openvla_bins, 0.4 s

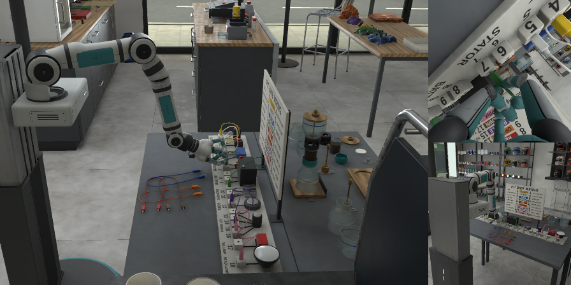R 50 73 2038, 85 37 37, 51 -76 -40, 38, tips 0 28 99, 11 6 142, 16 21 108, -16 21 108, -10 6 141. Base. Camera 1022, 2 -90 -44

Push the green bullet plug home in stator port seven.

127 130 130 128 150 139 62 128 128 129 129 127 129 128 128 128 128 128 128 128 127 128 128 128 128
